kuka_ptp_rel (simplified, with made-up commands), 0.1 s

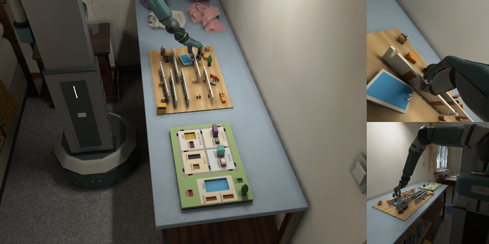R joints 101 66 82 -8 -14, -58 -659 59, -16 -4 -99, 1 -100 4, 2, tips 15 37 125, 24 54 126, 7 55 126. Torso joints 758. Base. Camera -1625 -390 1214, 69 -9 -72, -12 -99 0

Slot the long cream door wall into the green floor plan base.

PTP_REL {A1 0.01, A2 -0.27, A3 0.18, A4 0.08, A5 -0.01}
GRIP(0.2)
SET_thumb({thumb_x 0.0, thumb_y 1.6, thumb_z -1.1})
